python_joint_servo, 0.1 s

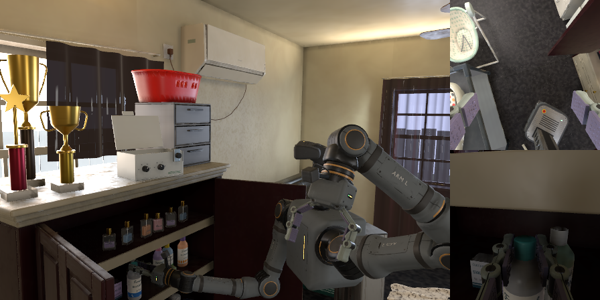R joints 13 -4 89 -87 -32 78, 685 -313 150, 85 -52 12, -52 -85 0, 25. L joints 48 121 107 115 -108 -142, 305 463 500, 39 20 -90, 48 -88 2, 106. Torso joints 885. Camera 604 1057 762, -20 -97 -11, -98 20 1
right.servo_j([0.233, -0.065, 1.550, -1.518, -0.552, 1.358])
right.gripper.move(0.025)
left.servo_j([0.842, 2.110, 1.860, 1.999, -1.889, -2.477])
left.gripper.move(0.106)
torso.move(0.885)

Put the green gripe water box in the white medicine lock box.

right.servo_j([0.153, -0.083, 1.659, -1.560, -0.682, 1.346])
right.gripper.move(0.020)
left.servo_j([0.845, 2.107, 1.861, 1.998, -1.891, -2.476])
